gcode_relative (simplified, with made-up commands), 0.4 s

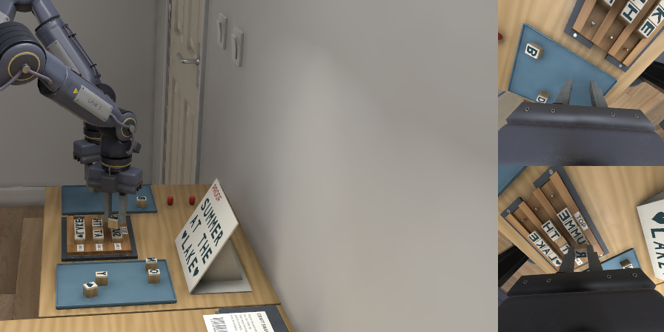R 481 73 70, 0 -1 -100, 96 -30 0, 23. L 416 271 64, 0 -1 -100, -81 -58 0, 33. Base. Camera 644 -1494 796, 8 93 -35, 100 -6 8

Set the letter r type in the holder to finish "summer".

T1 G91 G1 X-9.7 Y80.0 Z-12.3 A0.5 B0.1 C23.3 S0.0
T2 G91 G1 X-12.0 Y90.4 Z-14.5 A0.0 B0.2 C17.5 S32.9
